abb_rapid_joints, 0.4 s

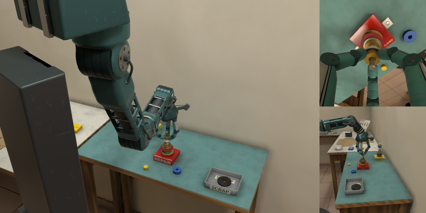R joints -26 18 82 8 -60 167, 496 221 121, 0 0 -100, -79 -61 0, 22, tips 0 -20 152, 16 9 152, -17 10 152. Torso joints 825. Base. Camera -330 -638 949, 59 64 -50, 73 -68 -2
MoveAbsJ [-26.3,17.7,81.5,8.4,-60.1,167.2], vmax, fine, tool0;
g_MoveTo 22.1;
Set_thumb [0.0,-20.1,151.8];
Set_index [15.9,9.2,151.9];
Set_middle [-17.0,9.8,152.2];
Set_torso [824.5];
Set_base [0.0,0.0,0.0];

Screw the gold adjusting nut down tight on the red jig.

MoveAbsJ [-25.5,18.1,81.1,12.3,-61.0,161.0], vmax, fine, tool0;
g_MoveTo 25.9;
Set_thumb [0.0,-22.4,151.6];
Set_index [17.3,9.9,152.3];
Set_middle [-18.2,10.4,152.4];
